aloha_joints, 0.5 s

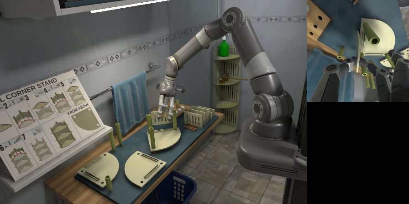R joints 54 36 33 100 -12 48 -161, 618 -212 166, 26 23 -94, -52 85 6, 0, tips 0 -12 175, 30 95 175, 0 11 177, -30 98 175. Torso joints 710. Base. Camera 100 949 802, 40 -82 -42, -91 -40 -9
[0.946, 0.631, 0.568, 1.740, -0.212, 0.838, -2.819, 0.00, 0.000, -0.012, 0.175, 0.030, 0.095, 0.175, 0.000, 0.011, 0.177, -0.030, 0.098, 0.175, 0.710, 0.000, 0.000, 0.000]

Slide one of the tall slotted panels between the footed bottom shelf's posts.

[0.936, 0.632, 0.568, 1.744, -0.212, 0.831, -2.811, 0.00, 0.000, 0.006, 0.167, 0.030, 0.095, 0.175, 0.000, -0.017, 0.163, -0.030, 0.099, 0.175, 0.710, 0.000, 0.000, 0.000]
